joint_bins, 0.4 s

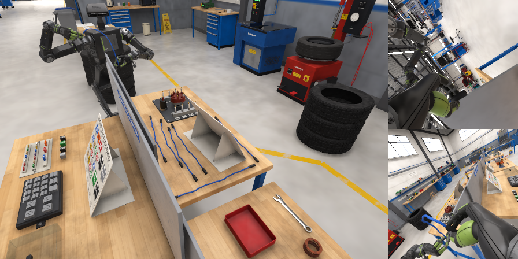R joints -33 76 90 117 117 -74 68, 331 -348 1338, 30 85 -44, 95 -32 2, 9, tips 14 33 125, 24 57 125, 6 58 126, -10 43 56, -22 42 51. L joints 54 18 -62 100 92 -29 -120, 467 -167 1083, 67 -73 -12, 74 67 2, 9, tips 15 -36 124, 24 -61 125, 7 -58 125, -10 -43 56, -22 -42 51. Torso joints 457. Base. Camera 2088 -1108 1708, -52 62 -59, 77 64 0

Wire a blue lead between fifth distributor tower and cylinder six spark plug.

129 127 129 128 129 126 129 0 128 128 128 128 128 128 128 128 128 128 128 128 128 128 128 128 128 129 129 128 128 128 0 128 128 128 128 128 128 128 128 128 128 128 128 128 128 128 128 128 128 128
